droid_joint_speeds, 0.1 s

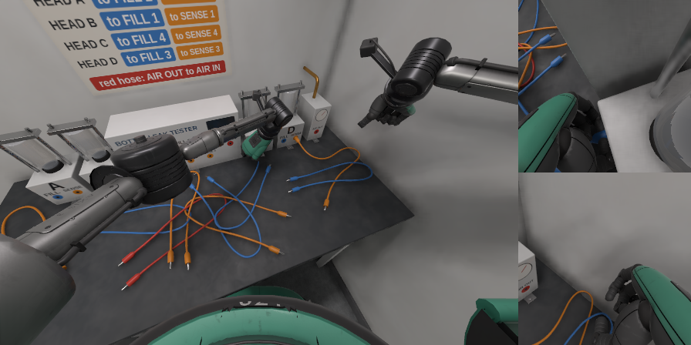R joints 107 66 -102 115 54 -84 111, 528 -302 1051, 23 15 -96, 57 -82 1, 13, tips 18 27 107, 17 67 108, 7 43 74, -10 40 66, -21 40 59. L joints 73 -4 -78 46 46 -97 172, 594 13 875, 44 -16 -88, 39 -85 35, 0, tips 16 -37 105, 18 -58 108, 7 -46 62, -10 -43 56, -22 -42 51. Torso joints 300. Base. Head 0 47. Camera 107 0 1350, 63 0 -78, 0 -100 0

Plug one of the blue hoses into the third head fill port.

[0.01, 0.03, 0.00, 0.05, 0.00, -0.02, 0.01, 0.86, 0.000, 0.000, 0.000, 0.000, 0.000, 0.000, 0.000, 0.000, 0.000, 0.000, 0.000, 0.000, 0.000, 0.000, 0.000, -0.06, 0.17, 0.01, 0.40, -0.01, -0.14, 0.17, 1.00, 0.000, 0.000, 0.000, 0.000, 0.000, 0.000, 0.000, 0.000, 0.000, 0.000, 0.000, 0.000, 0.000, 0.000, 0.000, 0.000, 0.000, 0.000, 0.00, 0.00, 0.00]
